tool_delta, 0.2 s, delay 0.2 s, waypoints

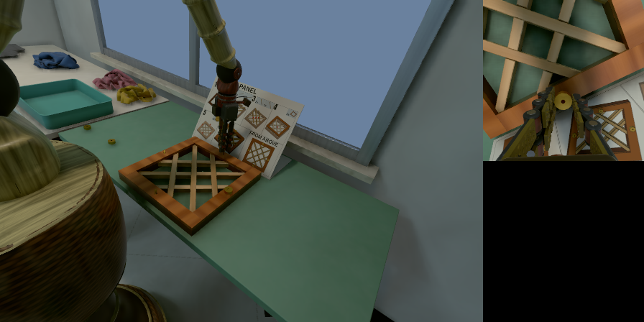R -13 484 793, 1 100 0, -48 0 88, 26. Base. Camera 567, 7 57 82, 99 -12 0

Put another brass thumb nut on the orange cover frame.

R497500504500501500490 B500499500
